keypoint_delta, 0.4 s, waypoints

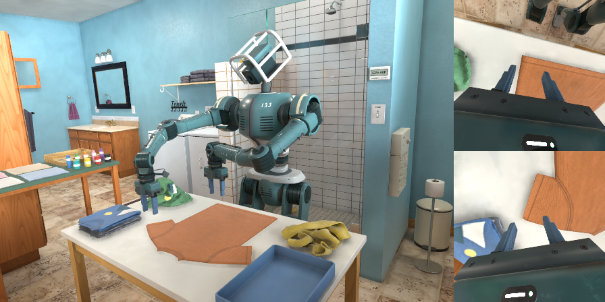R -339 471 1183, 1 100 -1, 78 -1 -62, 54. L -71 475 1369, 0 100 -1, 78 -1 -62, 54. Base. Camera 1382, -1 20 98, 100 5 0

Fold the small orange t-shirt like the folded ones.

R500553498517499486482499513 L501552504482500514517500486 B500500500
